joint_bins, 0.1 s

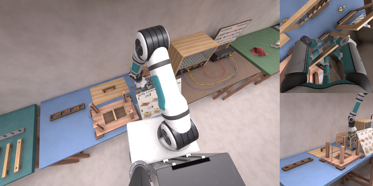R joints -13 46 112 -38 30 -145, 529 33 160, 4 -31 -95, -98 -22 3, 45, tips 0 -31 147, 29 -10 147, 18 24 147, -18 25 146, -29 -10 147. Torso joints 893. Base. Camera 7 174 1004, 49 -10 -87, -19 -98 0

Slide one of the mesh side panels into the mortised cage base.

128 128 128 128 128 128 71 128 130 128 126 128 128 127 126 128 129 127 128 130 128 128 128 128 128 128
